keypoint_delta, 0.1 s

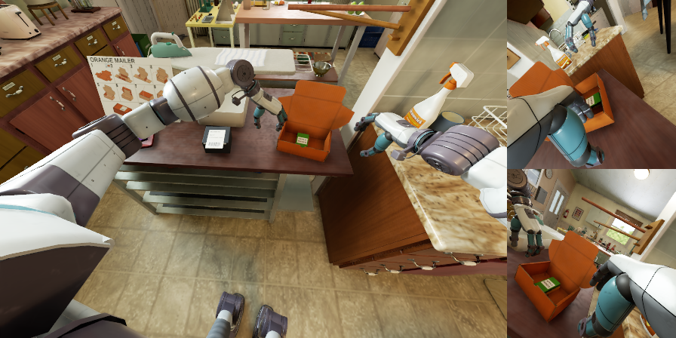R 390 433 431, -10 92 38, -3 -38 92, 74, tips 22 10 153, 29 106 155, 6 105 155. L 67 507 591, 2 99 10, -99 1 11, 66, tips 21 -15 154, 30 -101 155, 6 -101 155. Base. Head 18 55. Camera 624, 0 82 57, 100 0 0

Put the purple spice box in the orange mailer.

R500500500500503496500499504t500499500i500500500m500500500 L446499505493500492503500504t500500500i500500500m500500500 B500500500
